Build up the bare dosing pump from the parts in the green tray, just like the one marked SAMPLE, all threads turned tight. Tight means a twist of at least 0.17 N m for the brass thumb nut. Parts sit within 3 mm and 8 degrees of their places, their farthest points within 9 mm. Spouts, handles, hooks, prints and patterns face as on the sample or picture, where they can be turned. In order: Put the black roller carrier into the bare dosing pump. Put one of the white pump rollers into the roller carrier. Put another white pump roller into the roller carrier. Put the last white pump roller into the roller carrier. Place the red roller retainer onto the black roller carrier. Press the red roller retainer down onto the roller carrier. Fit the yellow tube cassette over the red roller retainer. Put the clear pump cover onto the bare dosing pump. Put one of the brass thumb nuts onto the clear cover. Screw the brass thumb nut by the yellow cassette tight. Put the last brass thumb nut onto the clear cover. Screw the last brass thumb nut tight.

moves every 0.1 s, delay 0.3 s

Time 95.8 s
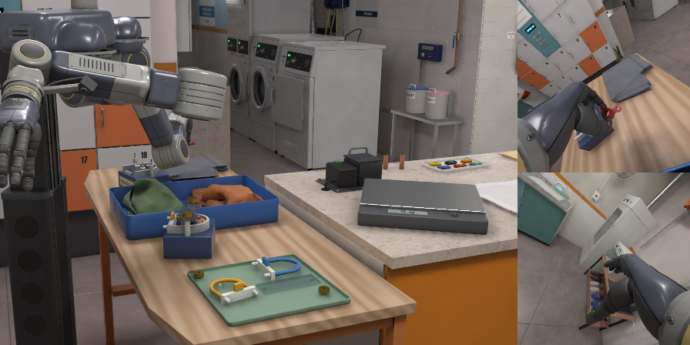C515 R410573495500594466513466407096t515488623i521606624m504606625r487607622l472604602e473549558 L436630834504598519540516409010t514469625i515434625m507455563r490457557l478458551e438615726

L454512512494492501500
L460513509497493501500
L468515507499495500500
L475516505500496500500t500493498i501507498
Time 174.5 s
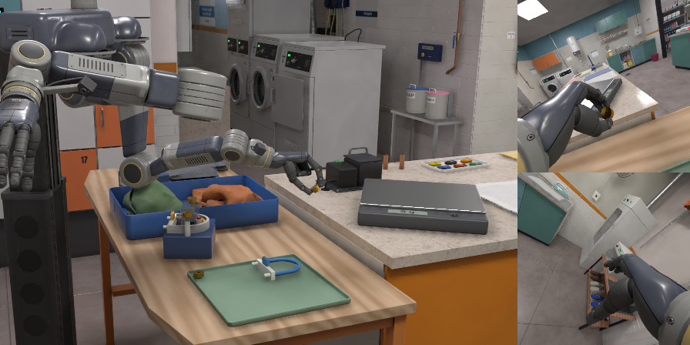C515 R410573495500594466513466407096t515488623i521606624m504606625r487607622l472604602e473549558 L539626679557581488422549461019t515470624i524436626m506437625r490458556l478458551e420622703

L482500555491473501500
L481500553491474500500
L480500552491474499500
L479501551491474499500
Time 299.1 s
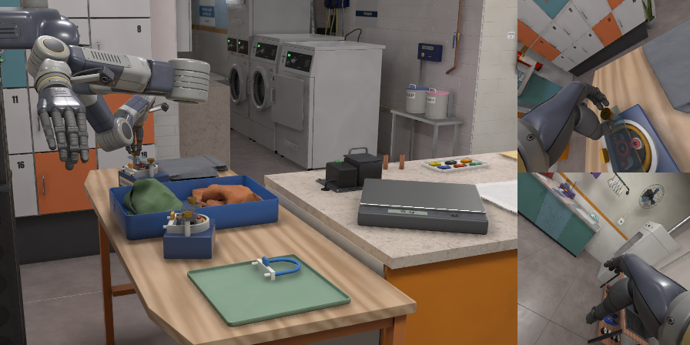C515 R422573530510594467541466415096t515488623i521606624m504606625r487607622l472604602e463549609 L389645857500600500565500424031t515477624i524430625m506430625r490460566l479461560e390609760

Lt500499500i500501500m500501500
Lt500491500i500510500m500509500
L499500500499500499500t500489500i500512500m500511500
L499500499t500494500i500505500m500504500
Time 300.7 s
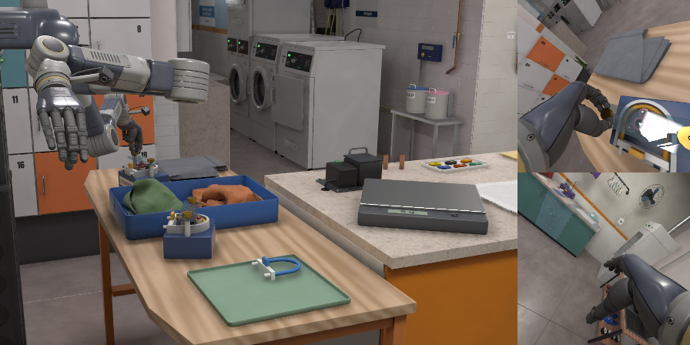C515 R422573530510594468541466415096t515488623i521606624m504606625r487607622l472604602e463549609 L388645857500600499468499405018t518470624i524437625m506437625r490460559l479461553e380614758

L500501500500536500500
L500501500500536500500t493481493r500499499l500499499
L500501500500535500500t491481493i499507498r500499499
L500501500500533499500
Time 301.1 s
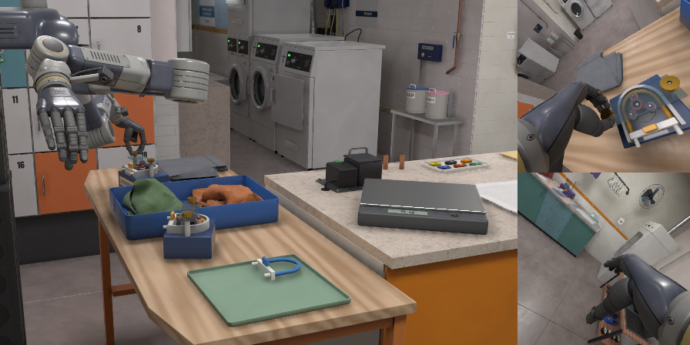C515 R422573530510594468541466415096t515488623i521606624m504606625r487607622l472604602e463549609 L389645857500600499420499440017t521470624i524438625m506437625r490459557l478460552e376610769

L499500502501523499500
L499500503501513500500t490483494i499504499m500508497r500499499
hold
Lt489483494
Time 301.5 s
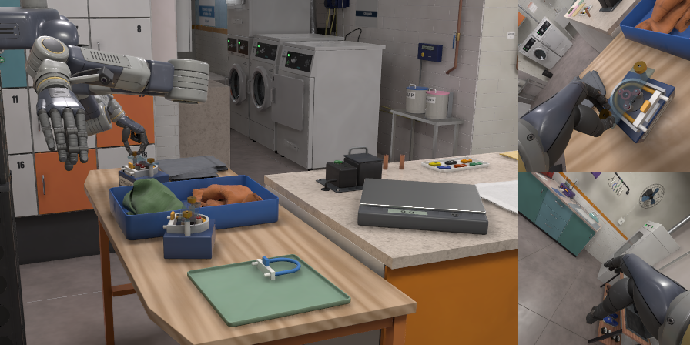C515 R422573529510594468541466415096t515488623i521606624m504606625r487607622l472604602e463549609 L389645856500600499401500485015t521468624i524440624m506437624r490458556l478459551e371602781

hold
Lt488483494
Lt494488496i500504499m500506498
L500500503501499500500t497496499i500501500m500502500
L500499502501497500500t501500500i500499500m500499500
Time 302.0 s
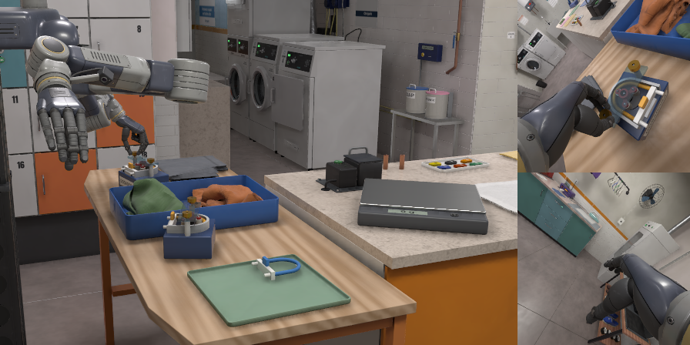C515 R422573530510594468541466415096t515488623i521606624m504606625r487607622l472604602e463549609 L389645856500600499400500492015t520469624i523440625m506437625r490457555l478459551e370599784

L500499502500492500500t500502500i499498500m500498500
L499499502500486500500t499503500i500497500m500496500
L499499501500477501500t499503500i500496500m500495500
L500499499500468501500t496504500i500494500r500502504l500500503
L500499499500464500500t494505500i500494500m500497500r500501503l500501503
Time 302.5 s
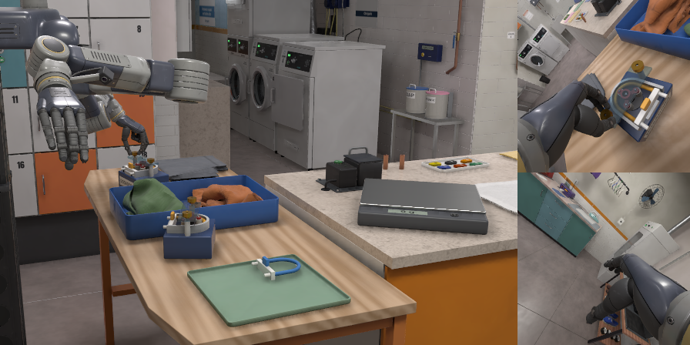C515 R422573530510594467541466415096t515488623i521606624m504606625r487607622l472604602e463549609 L389645857500600500401500484020t522472624i523438625m506435625r490457555l478459551e370600783

L499500499501463500500t495503500r500502507l501502506
L499500499501465500500t497501500r500501504l500501503e513514472
L499499499500469500500l500500503
L499499500500481500500r500500502l500500502
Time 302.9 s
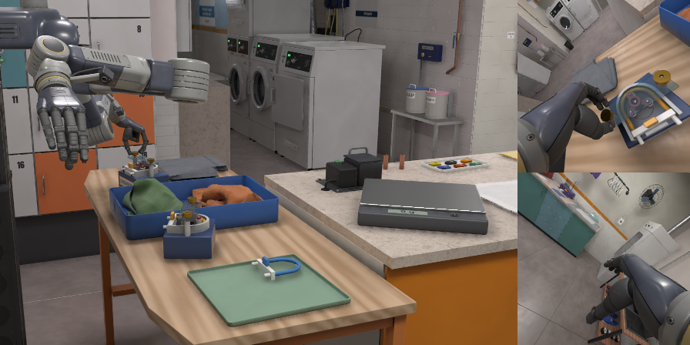C515 R422573530510594467541466415096t515488623i521606624m504606625r487607622l472604602e463549609 L389645857500600499415499447029t518476624i524432625m506431625r490459558l478459553e374608772

hold
Lr500500502
Lr500500502l501500501
Lt500496500i500503500m500504500r500500502l501501501
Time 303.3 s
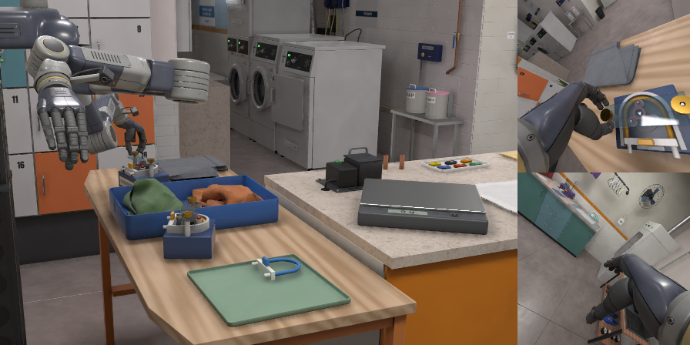C515 R422573530510594467541466415096t515488623i521606624m504606625r487607622l472604602e463549609 L389645857500600500446500416032t515477624i524430625m506430625r490460563l478460558e378612763

L499500500t500488500i500510500m500511500
Li500510500m500511500
L499500500t500499500i500500501m500499500
L499501500t500492497i499498499m500501498r500500499l500500499
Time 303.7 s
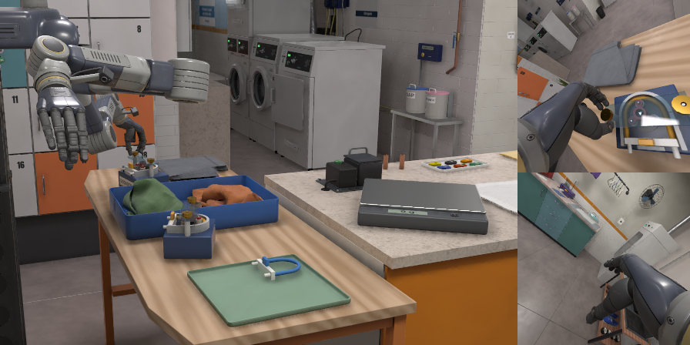C515 R422573530510594467541466415096t515488623i521606624m504606625r487607622l472604602e463549609 L389645857500600500446500416028t515475624i524432625m506432625r490460566l479461559e378612763

Lt501483494i499503498m500505496r500500497l500500497
L499501500500502500500t502479492i499507497m500509496l501500497
L499500501500513500500r500500497
L500500502500525500500t501479493i499509497m499511496r500500497l501499497
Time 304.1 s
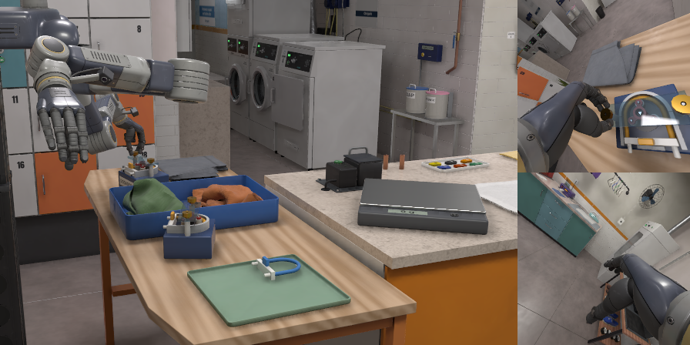C515 R422573530510594468541466415096t515488623i521606624m504606625r487607622l472604602e463549609 L389645857500600500446500416020t516471624i523436625m506436625r490460565l479461559e378612763

L500500502500531499500t499480493
L500499501500531499500t497479493m500509497r500500497l500500498
L500499501500523500500t494479493r500500497l500500498
L500499501500514500500
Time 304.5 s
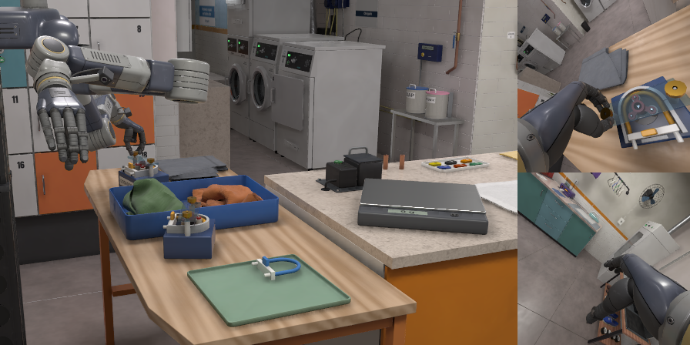C515 R422573530510594468541466415096t515488623i521606624m504606625r487607622l472604602e463549609 L388645857499600500427499431017t520470624i523437624m506438624r491460561l479461555e377611767

L500499500500507499500t491479493m501506498r499499498l500499498
hold
hold
L501499499500511500500t495478492i498510497r500499499l500499499
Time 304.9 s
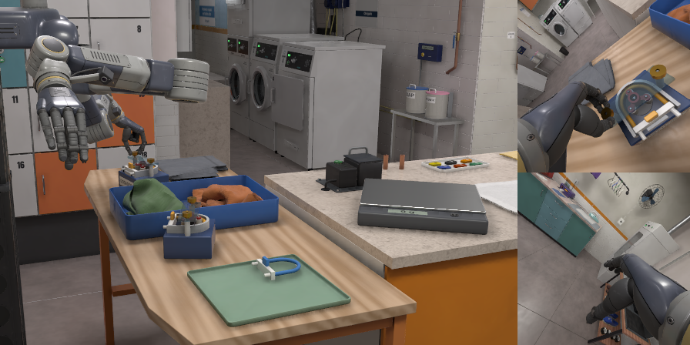C515 R422573530510594467541466415096t515488623i521606624m504606625r487607622l472604602e463549609 L388645857499600500411499455017t519470624i524436624m506439624r491460558l479460553e374606775

L501499499500520500500
L501500499500521500500
L501499499500518500500i498511497r500499499l500499500
L502499498500511500500
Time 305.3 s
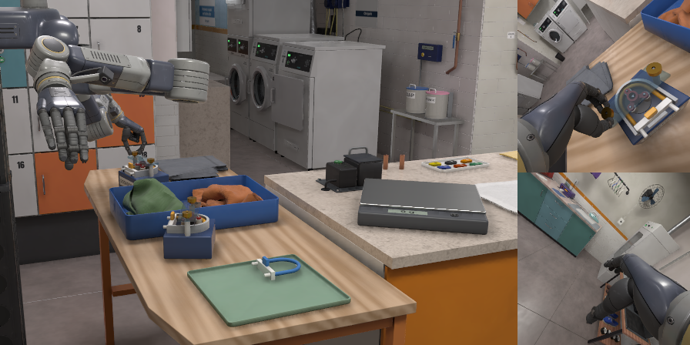C515 R422573530510594467541466415096t515488623i521606624m504606625r487607622l472604602e463549609 L388645858500600500407499464017t518470624i524436625m506440624r490459557l478459551e373605776

hold
Lt493478492m500504498r500499500
hold
Lt494483495i499509498m500503499
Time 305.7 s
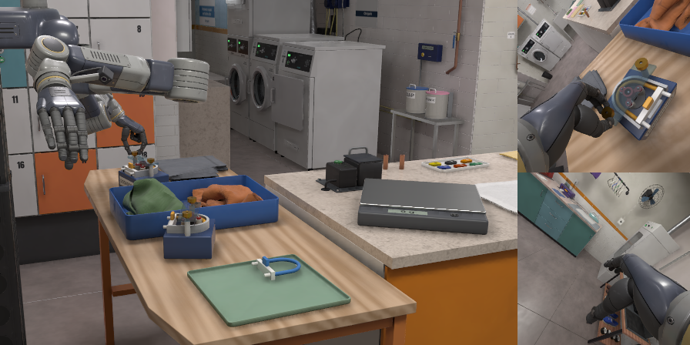C515 R422573530510594467541466415096t515488623i521606624m504606625r487607622l472604602e463549609 L388645858499600500401499483017t519470624i523435625m506440624r490458556l478458551e370600782

L502499497500498499500t498494498i500503499m500501499
L502498496500495499500t500501500i500499500m500499500r500501500
L502498496500496500500t500502500i500498500m501498500
L501499496500498500500t500502500i500496500m501497500
L500499497500498500500t501502500i500495500m500496500
L500498498t499511499i500488500m500484500r500501502l501502502
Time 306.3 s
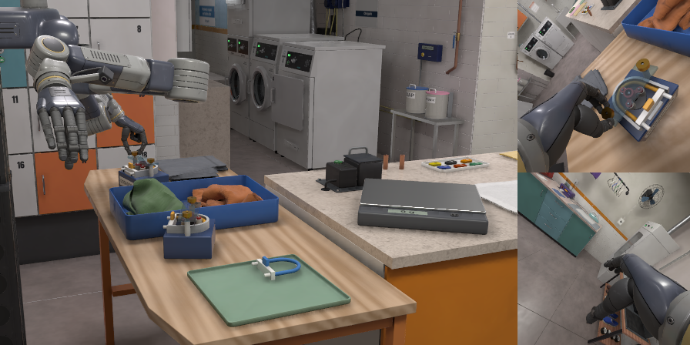C515 R422573530510594467541466415096t515488623i521606624m504606625r487607622l472604602e463549609 L388645858500600500402500479019t518472624i523435625m505440624r490457556l478458551e371602781

L499493499t498519500i500483501m500478501r500501506l500501503
L499486499t497515500i500487500r500501506l501502505
L498479498501497499500t498508500i500494500m500492500r500501503l500501503
L498475495502493497500r500500502l501502503
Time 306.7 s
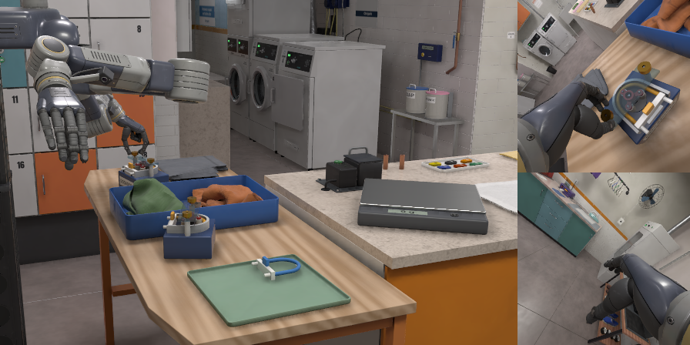C515 R422573530510594467541466415096t515488623i521606624m504606625r487607622l472604602e463549609 L389645857500600500403500476032t518477624i523428625m506432625r490458557l478458551e372603780

L497478491504486494500t499500500r500500502l500501503
L496482488506481493500
L496485486507478492500r500500502
L496486486508478493500r500500502l500500501
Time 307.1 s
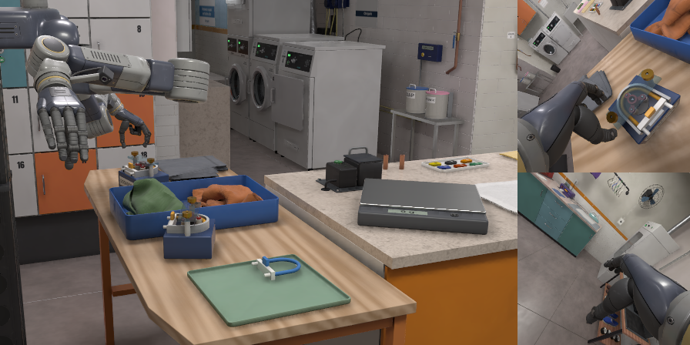C515 R422573530510594467541466415096t515488623i521606624m504606625r487607622l472604602e463549609 L389637856502600502404502471061t516492624i524415625m506415625r490460562l479461556e373603778

L496487485508478494500
L496487486509478494500
L496488486510478495500
L496488487509480496500
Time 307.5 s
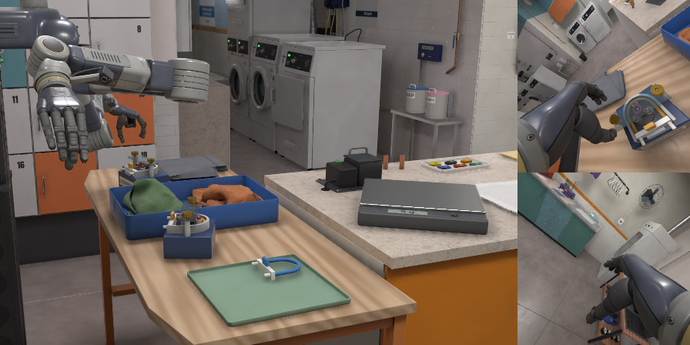C515 R422573530510594467541466415096t515488623i521606624m504606625r487607622l472604602e463549609 L387630851510598514419516444061t515491624i524415625m506415625r490460565l478461559e375613764

L497490490507485497500
L498494494505490498500
L499498498
hold
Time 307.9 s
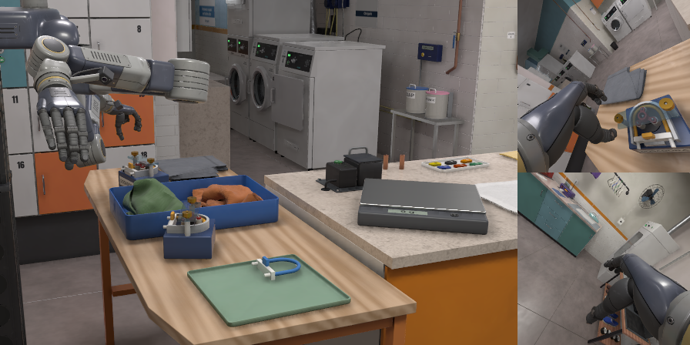C515 R422573530510594467541466415096t515488623i521606624m504606625r487607622l472604602e463549609 L386624846510594531442531424061t515491624i524416625m506415625r490460566l478461559e372620745

L499500500500500500500
L499500500
hold
hold
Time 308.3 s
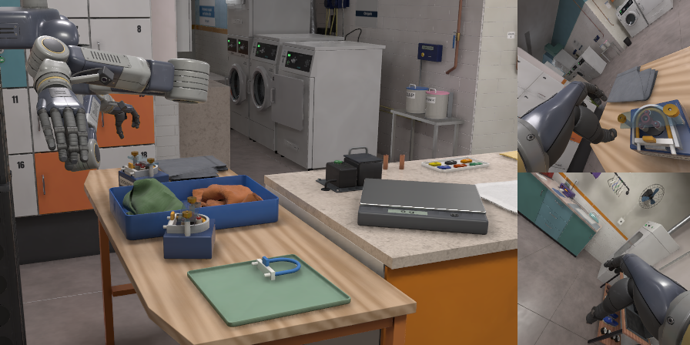C515 R422573530510594468541466415096t515488623i521606624m504606625r487607622l472604602e463549609 L386622844509593536450535421061t515491624i524416625m506415625r490460566l478461559e370621740

hold
hold
hold
hold
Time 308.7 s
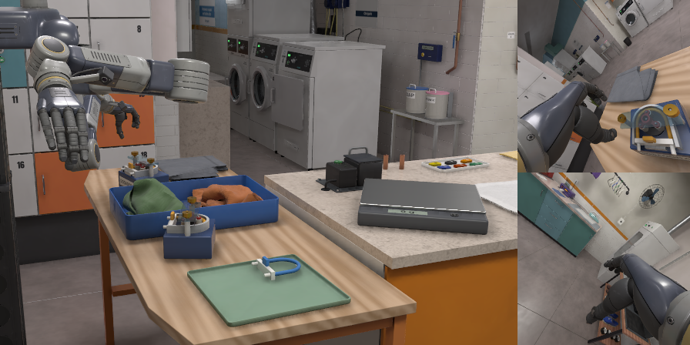C515 R422573530510594468541466415096t515488623i521606624m504606625r487607622l472604602e463549609 L386622844509593536450536421061t515491624i524416625m506415625r490460566l478461559e370621740

hold
hold
hold
hold
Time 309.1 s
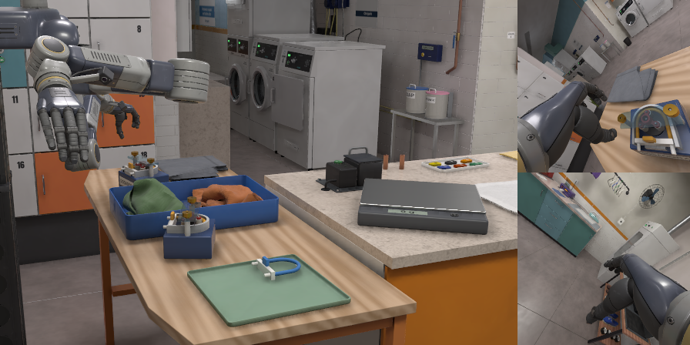C515 R422573530510594468541466415096t515488623i521606624m504606625r487607622l472604602e463549609 L386623844509593536450535421061t515491624i524416625m506415625r490460566l478461559e370621740

done
